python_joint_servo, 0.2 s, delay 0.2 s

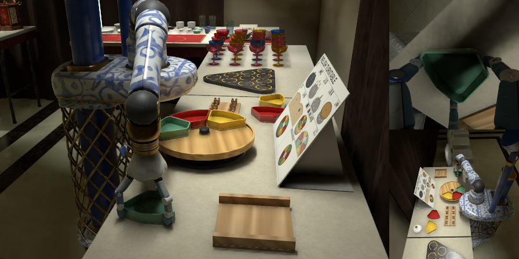R joints 68 77 -17 48 19 57 -107, 222 -603 22, 0 0 -100, 91 41 0, 117, tips 0 -67 147, 58 33 147, -57 31 147. Torso joints 576. Base. Camera 481 -1402 574, -17 90 -39, 99 17 -2
arm.servo_j([1.192, 1.341, -0.291, 0.837, 0.335, 1.001, -1.865])
arm.gripper.move(0.117)
arm.move_thumb(0.000, -0.067, 0.147)
arm.move_index(0.058, 0.033, 0.147)
arm.move_middle(-0.057, 0.031, 0.147)
torso.move(0.576)
base.move(0.000, 0.000, 0.000)

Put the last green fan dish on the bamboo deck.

arm.servo_j([1.112, 1.118, -0.284, 1.131, 0.317, 0.940, -2.025])
arm.gripper.move(0.102)
arm.move_thumb(0.000, -0.056, 0.149)
arm.move_index(0.038, 0.021, 0.148)
arm.move_middle(-0.040, 0.024, 0.148)
